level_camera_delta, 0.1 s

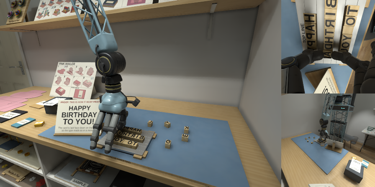R -108 333 514, 0 100 -2, -37 -2 -93, 17, tips 0 -22 158, 30 113 166, 0 17 160, -30 112 166. Camera 374, -1 31 95, 100 3 0

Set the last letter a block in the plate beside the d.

R499500500500500500485t500502499i500500500m500497499r500501500
